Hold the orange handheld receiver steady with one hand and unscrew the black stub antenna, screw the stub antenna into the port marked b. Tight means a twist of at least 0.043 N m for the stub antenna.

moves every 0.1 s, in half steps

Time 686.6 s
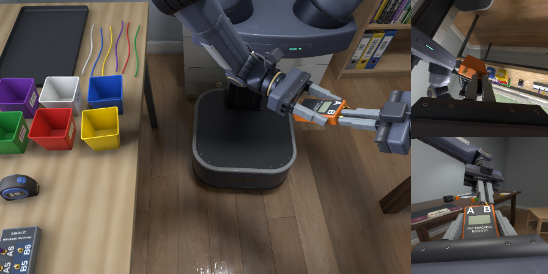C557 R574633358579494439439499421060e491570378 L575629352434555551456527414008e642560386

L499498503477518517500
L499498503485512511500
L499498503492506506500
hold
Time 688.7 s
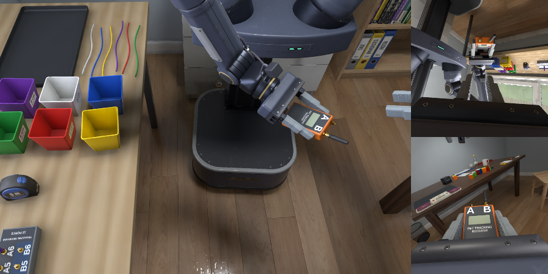C557 R568643355579527445440520423060e486559383 L587607343433555551444507418028e643557388

R464518494535504515500 L497498503
R459514492533506516500
R456510494532508514500
R450506491533510516500
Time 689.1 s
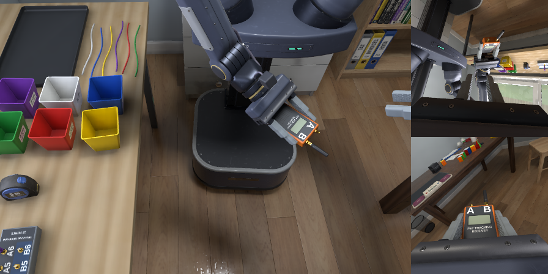C557 R560647353573548451434532432060e482550389 L587607343433555551444508418028e643557388

R448504490531512517500 L499498503500500500503
R443504490530514517500
R439504490528518518500
R436504489528520518500
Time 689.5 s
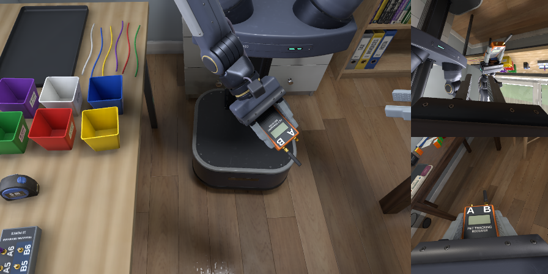C557 R547648351560567456422536448060e477543397 L587607343433555551444508418031e643557388

R433504488527520516500
R430504490525522517500
R425502489523524518500
R429500488520524520500 L499500503500500500503
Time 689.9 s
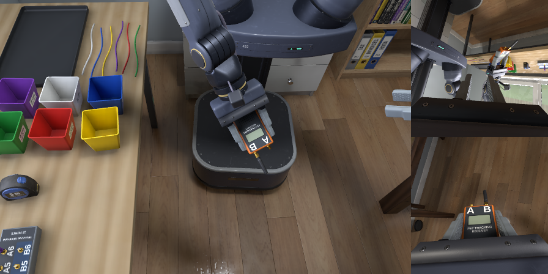C557 R534649349546579460412534466060e472539403 L587607343433555551444508418031e643557388

R426502487519526518500
R424502486517528519500 L501498502500500500504
R422502487515528519500
R422500487513528520500e530482504
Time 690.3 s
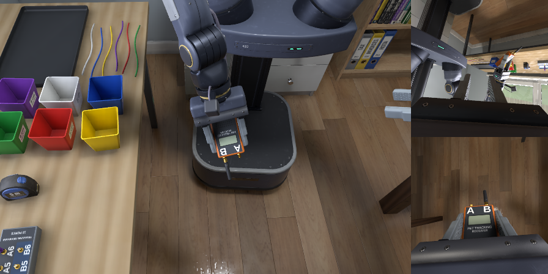C557 R518650345527589464404524488060e474535406 L587607343433555551444508418035e643557388

R420500487513530520500
R424498486511530519500
R421498485509532520500 L499500503
R419498486506532519500 L499500503500500500503
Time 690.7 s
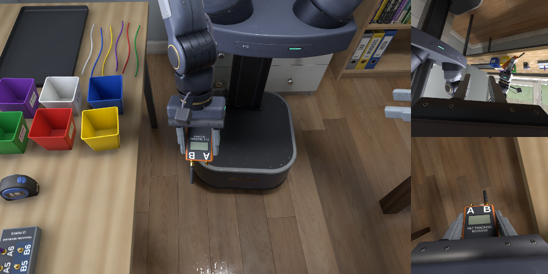C557 R499650342504595469401509514060e480533406 L587607343433555551444508418035e643557388

R422498487504532520500
R422498487503532521500
R424498486501532522500
R426498487500532520500e543506479 L499498503500500500504
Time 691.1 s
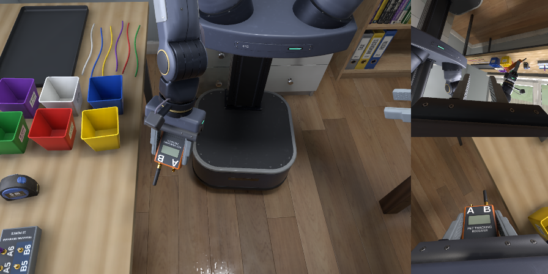C557 R483650338483595472407494537060e486532404 L587607343433555551444508418039e643557388

R428496486497534519500e545510478
R431496487496532519500
R432496489494532520500
R433496488494532520500
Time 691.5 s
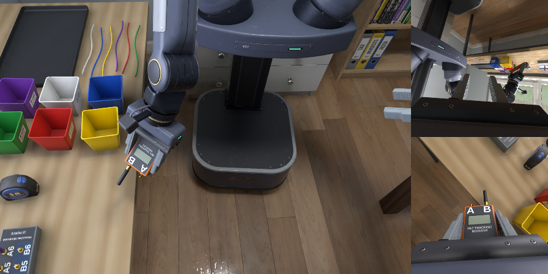C557 R468649335464590476421484559060e494535399 L587607343433554551444508418039e642557388

R438496488491530519500
R438496488489530520500 L501498502500500500503
R440496489488530518500
R443494490488530518500 L499498503500500500504
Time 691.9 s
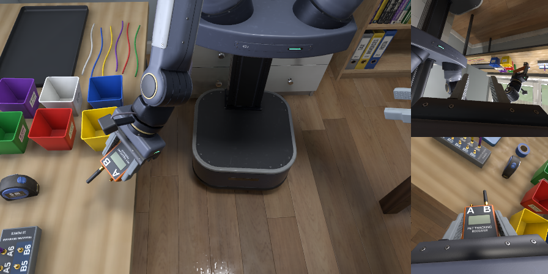C557 R455649332447582479438479576060e502540394 L587607343433554551444508418043e642557388

R446494491487530519500
R447494493485530520500
R451494493483528521500
R453494493483528521500
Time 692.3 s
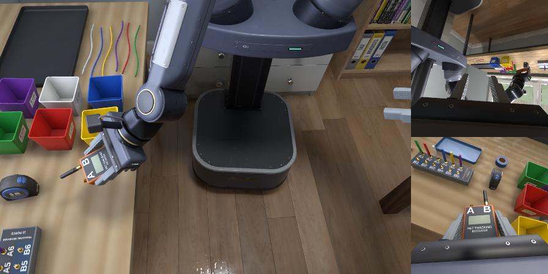C557 R444648330432571484459481589060e509547388 L587607343433554551444508418043e642557388

R457494493482526519500e538550472 L501500502498500501503
R459494496479526518500
R462492497480524520500
R462498497480526520500
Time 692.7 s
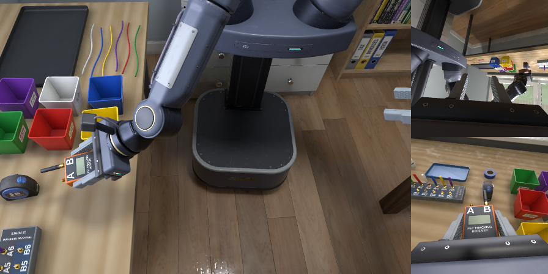C557 R436647329420559489479490597060e516557383 L587607343433555551444507418046e643557388

R463518497479524518500
R466546498481522517500 L499498503
R479574498488514512500
R489594500494508507500 L499498503500500500503
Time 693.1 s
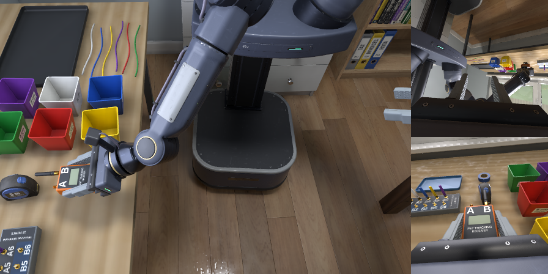C557 R430659328413550494493500600060e518574377 L587607343433555551444507418046e643557388

R496592502
R499578503
R501554502e495550494
R501536502e498538496
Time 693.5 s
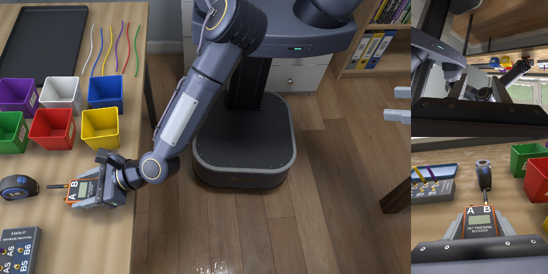C557 R430674328413549495494500600060e517589374 L587607343433555551444507418049e643557388

R500522500
R501518502
hold
R501502502
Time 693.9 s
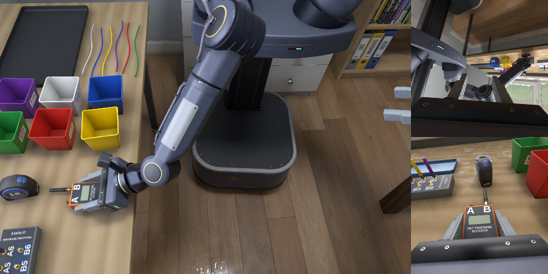C557 R430678328413549495494500600060e517593374 L587607343433555551444507418049e643557388

hold
hold
R499498503500500500520
hold
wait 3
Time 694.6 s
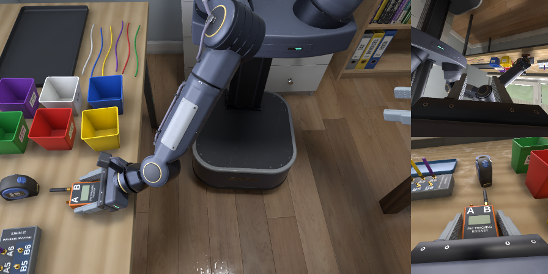C557 R430678328413549495494500600077e517593374 L587607343433555551444507418049e643557388

hold
R508494503
R523484503
R541466504498500501504
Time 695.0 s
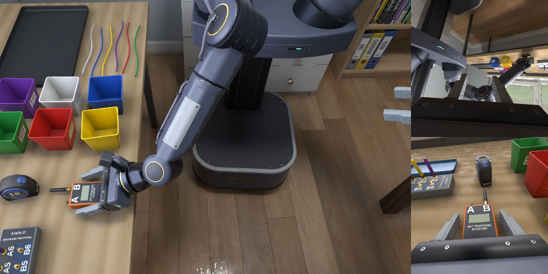C557 R432676328413549495494500600080e518591374 L587607343433555551444507418049e643557388

R557444505
R562430505500500500515
R557422505
R542434505
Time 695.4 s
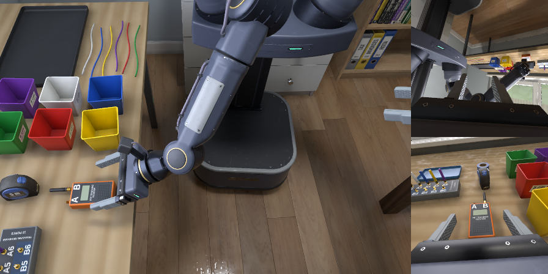C557 R443665329413549494493500600095e527579378 L587607343433554551444507418049e643557388

R528450505e521462517
R515470504e513482510
hold
hold
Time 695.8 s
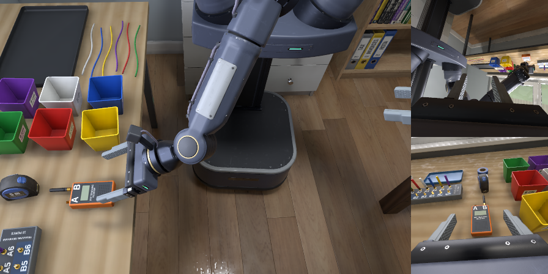C557 R448656329413549494494500600095e530573380 L587607343433555551444507418049e643557388

hold
hold
hold
hold
